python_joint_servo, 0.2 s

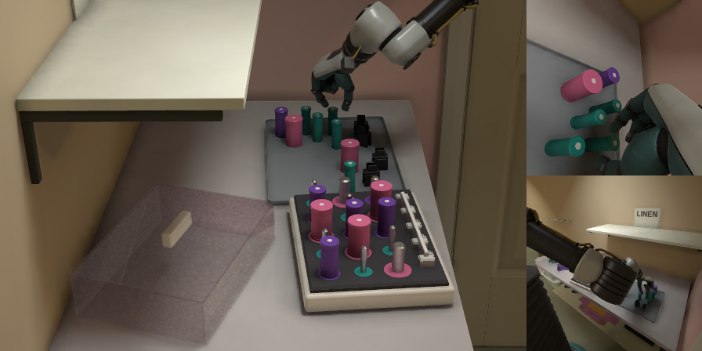R joints -29 60 90 16 -62 78, 254 -647 91, -23 -11 -97, 48 -88 -2, 17, tips 15 24 124, 15 69 125, 7 44 74, -10 40 66, -21 39 60. Torso joints 435. Base. Camera 1256 706 826, -46 -75 -47, -85 53 -3
arm.servo_j([-0.504, 1.050, 1.576, 0.277, -1.087, 1.367])
arm.gripper.move(0.017)
arm.move_thumb(0.015, 0.024, 0.124)
arm.move_index(0.015, 0.069, 0.125)
arm.move_middle(0.007, 0.044, 0.074)
arm.move_ring(-0.010, 0.040, 0.066)
arm.move_little(-0.021, 0.039, 0.060)
torso.move(0.435)
base.move(0.000, 0.000, 0.000)

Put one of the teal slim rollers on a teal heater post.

arm.servo_j([-0.457, 1.028, 1.482, 0.272, -1.101, 1.366])
arm.move_thumb(0.015, 0.025, 0.124)
arm.move_ring(-0.010, 0.040, 0.065)
